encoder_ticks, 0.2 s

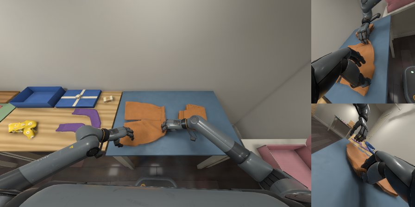R joints 10 42 -37 105 94 -47 -67, 440 -51 803, 5 41 -91, 12 90 41, 0, tips 17 44 121, 24 56 125, 6 55 124, -13 48 121. L joints -21 71 -25 138 56 -34 -5, 341 181 856, -5 -16 -99, -65 76 -9, 50, tips 17 -14 124, 27 -80 125, 6 -80 125, -16 -80 121. Torso joints 710. Base. Head 2 50. Camera 127 3 1461, 64 2 -77, 3 -100 0
2163,2529,1622,3239,3114,1516,1284,0,17,44,121,24,56,125,6,55,124,-13,48,121,1810,2859,1762,3624,2681,1661,1986,50,17,-14,124,27,-80,125,6,-80,125,-16,-80,121,710,0,0,2048,2070,2616

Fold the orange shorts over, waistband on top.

2164,2529,1622,3238,3113,1516,1285,0,21,69,108,22,37,116,6,44,119,-13,49,121,1742,2833,1817,3628,2601,1663,2054,50,17,-13,124,26,-80,125,6,-79,125,-15,-79,121,710,0,0,2048,2070,2616
